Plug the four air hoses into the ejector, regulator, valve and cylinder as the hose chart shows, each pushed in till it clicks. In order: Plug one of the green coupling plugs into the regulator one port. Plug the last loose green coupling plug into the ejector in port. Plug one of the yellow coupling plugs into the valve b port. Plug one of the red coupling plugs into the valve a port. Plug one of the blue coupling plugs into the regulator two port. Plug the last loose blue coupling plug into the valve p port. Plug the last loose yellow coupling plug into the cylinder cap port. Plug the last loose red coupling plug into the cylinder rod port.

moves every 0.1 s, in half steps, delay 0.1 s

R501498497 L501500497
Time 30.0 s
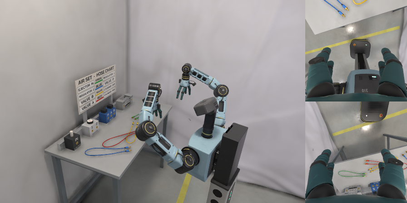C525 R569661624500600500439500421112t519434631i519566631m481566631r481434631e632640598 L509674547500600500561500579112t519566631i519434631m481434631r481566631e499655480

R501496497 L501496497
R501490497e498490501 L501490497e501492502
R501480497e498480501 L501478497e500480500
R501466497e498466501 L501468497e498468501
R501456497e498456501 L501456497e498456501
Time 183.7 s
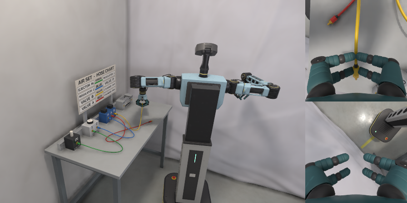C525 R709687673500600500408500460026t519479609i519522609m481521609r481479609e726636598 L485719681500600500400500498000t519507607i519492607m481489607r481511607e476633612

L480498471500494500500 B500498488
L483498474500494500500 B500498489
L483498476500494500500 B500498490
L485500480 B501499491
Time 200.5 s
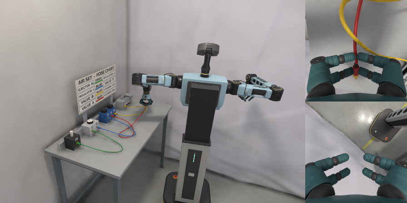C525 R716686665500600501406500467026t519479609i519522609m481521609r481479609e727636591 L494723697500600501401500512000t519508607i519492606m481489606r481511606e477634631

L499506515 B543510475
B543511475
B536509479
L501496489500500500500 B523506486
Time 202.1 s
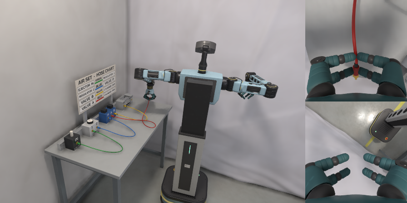C525 R720687679500600500403500476026t519479609i519522609m481521609r481479609e724636603 L502724730500600500402500521000t519508607i519492606m481489606r481511606e479634666

L487500511500468500500
L479500518500442500500
L470500523500422500500
L465498529500410500500
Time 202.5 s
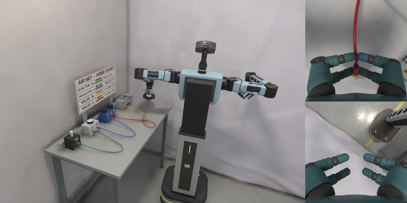C525 R720687679500600500403500475026t519479609i519522609m481521609r481479609e724636603 L499724733500600500400500494000t519508607i519492606m481489606r481511606e479634668

L462498532503404501500
L463502534503402501500
L459506533501402502500
L453512535500402500500
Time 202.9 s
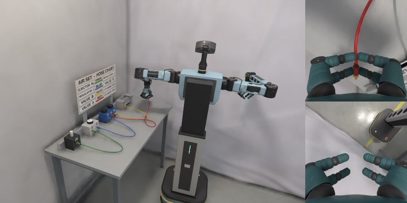C525 R719687679500600500403500476026t519479609i519522609m481521609r481479609e724636603 L492725738500600500419500441000t519508607i519492606m481489606r481511606e479635671

L445522538500406500500
L441538537503422501500
L439550532503442501500
L439556525501464502500
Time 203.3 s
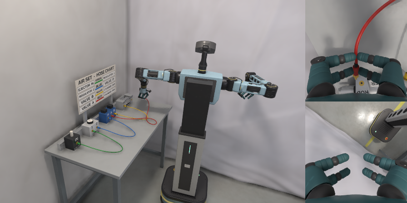C525 R719687679500600500403500476026t519479609i519522609m481521609r481479609e724636603 L483730745500600500455500411000t519508607i519492606m481489606r481511606e481637678

L442554522501480502500
L445542519
L450530519503496501500
L456518515
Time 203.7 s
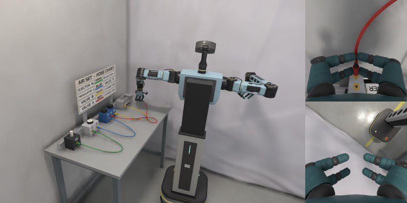C525 R719687679500600500403500475026t519479609i519522609m481521609r481479609e724636603 L474738748500600499464500407000t519508607i519492606m481489606r481511606e482640685

L464510512
L477504506
hold
hold
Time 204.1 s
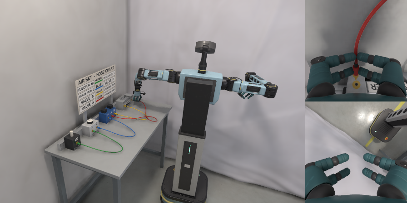C525 R719687679500600500403500476026t519479609i519522609m481521609r481479609e724636603 L469740750500600500464500407000t519508607i519492606m481489606r481511606e484642689

L499498498
L499498498501500502500
hold
hold
hold
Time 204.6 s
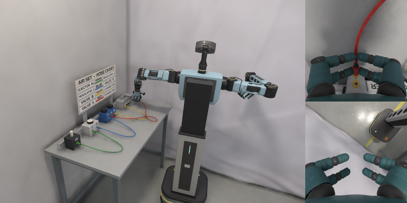C525 R719687679500600500403500476026t519479609i519522609m481521609r481479609e724636603 L468740750499600500464500407000t519508607i519492606m481489606r481511606e484642689

L494498500
L484498501500502500500
L480498503
L479498505
L481498506
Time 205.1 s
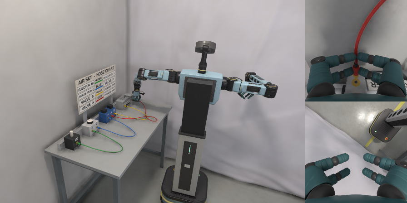C525 R719687679500600500403500476026t519479609i519522609m481521609r481479609e724636603 L466740751499600500463500407000t519508607i519492606m481489606r481511606e485642690

L483498506
L482498504
L484498503
hold
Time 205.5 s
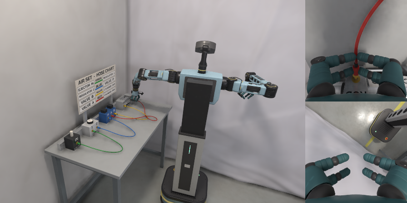C525 R719687679500600500403500475026t519479609i519522609m481521609r481479609e724636603 L463740752499600500463500407000t519508607i519492606m481489606r481511606e486643692

hold
Lt500487489
L496500499m500519484
hold
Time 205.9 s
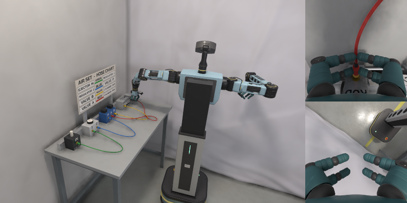C525 R720687679500600500403500476026t519479609i519522609m481521609r481479609e724636603 L462740752499600500463500407000t519508607i519492606m481489606r481511607e486643692

hold
hold
L490500501
L484500503
L480500505
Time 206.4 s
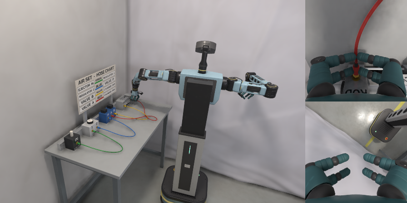C525 R720687679500600500403500476026t519479609i519522609m481521609r481479609e724636603 L462740753499600500463500407000t519508607i519492606m481489607r481511607e486643692

L479500505
L479502505
Lm500519483
hold
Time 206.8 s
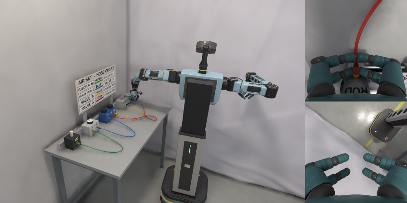C525 R720687679500600500403500476026t519479609i519522609m481521609r481479609e724636603 L461739753499600501463500407000t519508607i519492606m481489607r481511607e487644694

hold
hold
L492500501
L499500498
L503502497
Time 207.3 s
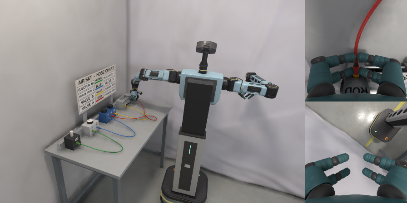C525 R720687679500600500403500476026t519479609i519522609m481521609r481479609e724636603 L461739753498600501463500407000t519508607i519492606m481489607r481511607e487644693

L504502494
L504500494
hold
hold
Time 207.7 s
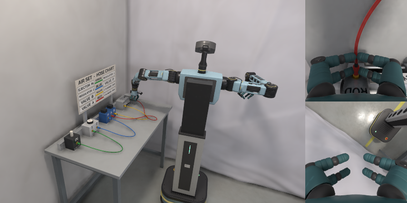C525 R719687679500600500403500475026t519479609i519522609m481521609r481479609e724636603 L461740753499600501463500407000t519508607i519492606m481489607r481511607e486644692

hold
L501500496499500498500i500518484m500518483
Lt500493494i500512490m500513489r500486489
L499500498t500503500i500498499m500501498r500499498
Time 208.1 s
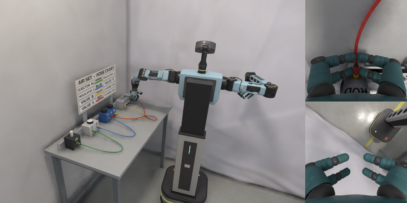C525 R719687679500600500403500475026t519479609i519522609m481521609r481479609e724636603 L461739753500600501463500407000t519509607i519492606m481489607r481511607e486644693

L499496498t500512502i500488503m500491502r500508502
L501480497t500513502i500486503m500490502r500510502
L505462496t500511502i500487503m500490502r500510502
L518442492500502500500t500504500i500494501m500495501r500506501
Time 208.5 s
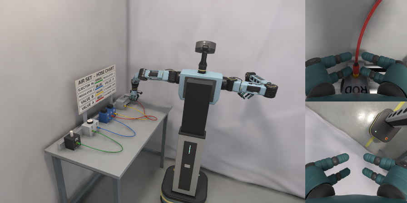C525 R719687679500600500403500476026t519479609i519522609m481521609r481479609e724636603 L461738753500600500463500407021t519520609i519482608m481481608r481518608e486644692

L533428486500504500500r500502500
L556422479500506500500t500499500
L578418473500510500500m500501500r500499500
L597420473499516498500
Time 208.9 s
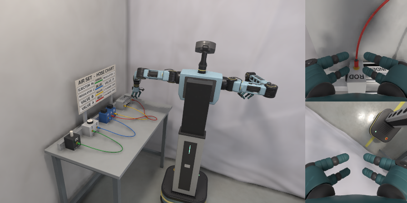C525 R719686679500600500403500476026t519479609i519522609m481521609r481479609e724636603 L469725750499600501460500408027t519521609i519479609m481478609r481522609e481638681

L609424473499524498500
L622432475499536498500
L631438476497546499500
L642444477497554499500e497498492
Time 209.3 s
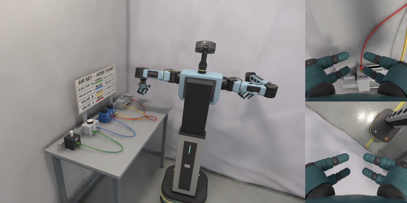C525 R719687679500600500403500476026t519479609i519522609m481521609r481479609e724636603 L489713746499600501444500417027t519521609i519479609m481479609r481521609e480634674

L649448478497560499500e500506506
L654450479499564498500
L654452481499564498500
L645454480497562499500
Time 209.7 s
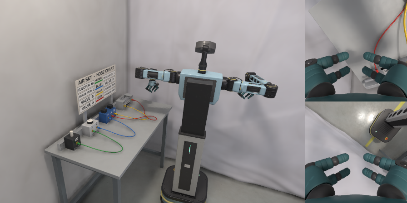C525 R720687679500600500403500476026t519479609i519522609m481521609r481479609e724636603 L510705744499600501422500437027t519521609i519479609m481479609r481521609e480635674

L635458481497558499500
L615464484497550499500
L595470487499540496500
L568478489499530496500
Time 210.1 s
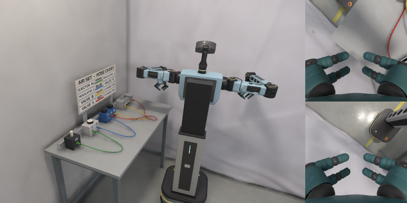C525 R720687679500600500403500475026t519479609i519522609m481521609r481479609e724636603 L534698741499600500405499468027t519521609i519479609m481479609r481521609e482636685

L548486492499522498500
L526492495
L511496496
L503498497
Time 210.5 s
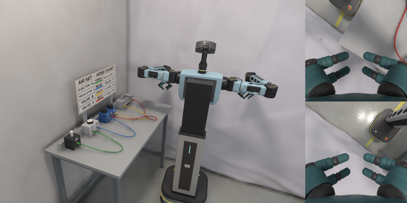C525 R720687679500600500403500475026t519479609i519522609m481521609r481479609e724636603 L540696740500600500403500477027t519521609i519479609m481479609r481521609e484637689

hold
hold
hold
hold
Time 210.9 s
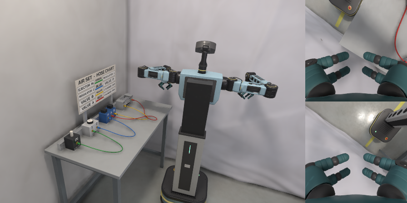C525 R720687679500600500403500476026t519479609i519522609m481521609r481479609e724636603 L540696740500600500403500477027t519521609i519479609m481479609r481521609e484637689

hold
hold
hold
hold
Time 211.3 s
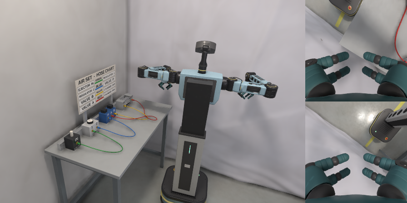C525 R720687679500600500403500476026t519479609i519522609m481521609r481479609e724636603 L540696740500600500403500477027t519521609i519479609m481479609r481521609e484637689

done
